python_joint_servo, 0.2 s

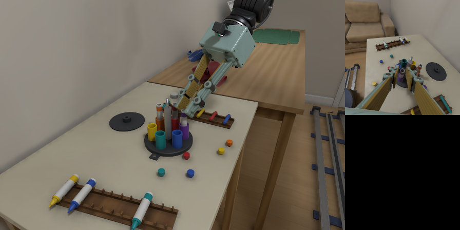R joints 27 46 120 75 47 -161, 715 -80 113, 30 64 -71, 91 -42 1, 26. Torso joints 147. Camera 497 432 407, 40 -77 -50, -89 -45 -2
arm.servo_j([0.470, 0.795, 2.100, 1.305, 0.821, -2.809])
arm.gripper.move(0.026)
torso.move(0.147)

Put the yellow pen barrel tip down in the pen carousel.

arm.servo_j([0.482, 0.766, 2.101, 1.270, 0.832, -2.774])
